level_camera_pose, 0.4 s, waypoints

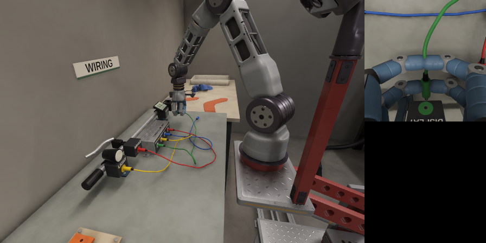R -26 393 931, 0 100 -1, -23 0 -97, 0, tips 19 -6 128, 18 4 128, -18 11 128, -18 -10 128. Base. Camera 469, -1 42 91, 100 3 0
R493598483500600499477500403000t500500500i500500500m500500500r500500500 B500500500

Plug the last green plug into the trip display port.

R491601483500600500476500403000t499519484i500471474m500469474r500530476
